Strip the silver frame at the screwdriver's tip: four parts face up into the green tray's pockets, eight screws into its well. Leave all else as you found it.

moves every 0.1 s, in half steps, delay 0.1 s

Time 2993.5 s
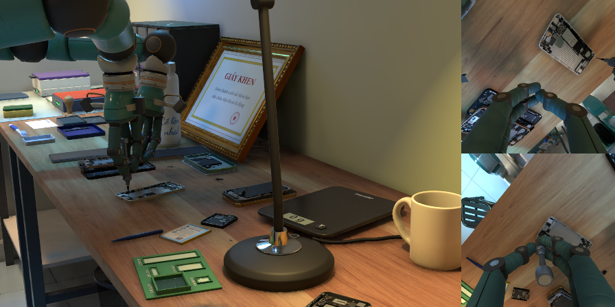C514 R446580541500600500525500597004t500489645i512510646m488511646e447502470 L450583581481595477467471410000t500504644i512496646m488495646e388524609

R500500500500508500500
R500500502500544500500
R500500502500582500500e499492504
R501500504502600500500
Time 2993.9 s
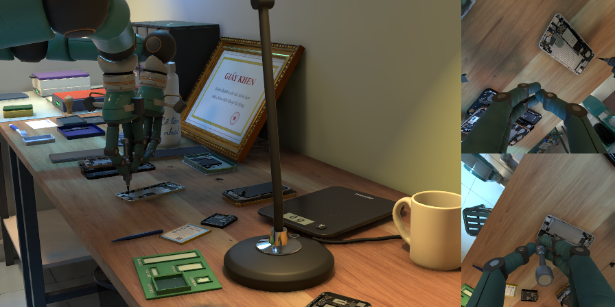C514 R446580542500600499554501584004t500489645i512510646m488511646e447502470 L450583581481595477467471410000t500504644i512496646m488495646e388524609

R501498504502604500500
R500500502500606500500e499492504
R502500502500606500500
R503500504500606500500
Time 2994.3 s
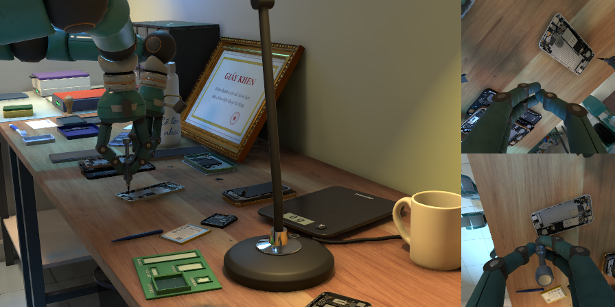C514 R447580542500600500595500532004t500489645i512510646m488511646e446501471 L450583581480595477467471410000t500504644i512496646m488495646e388524609

R502500502500606500500e499492504
R502498502502606500500
R504498501502606500500
R504500499500606500500e498490500
